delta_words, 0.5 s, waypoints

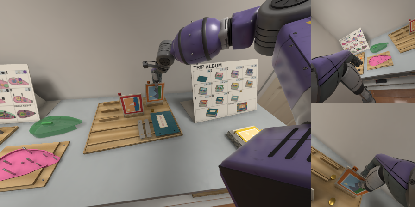R 2 299 530, -1 100 2, -22 -2 98, 0, tips 15 38 124, 21 53 126, 5 54 124, -13 53 122. L -423 88 -108, 0 100 0, 49 0 -87, 96, tips 15 12 123, 21 -106 124, 4 -106 125, -13 -107 122. Base. Head -29 39. Camera 450, 0 63 78, 100 0 0

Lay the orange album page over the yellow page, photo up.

R right 17 up 113 near 31 tipaway 0 open 1t502518493i499488495m499497499r501496499 L right 1 up 1 near 1 tipaway 0 B500500500
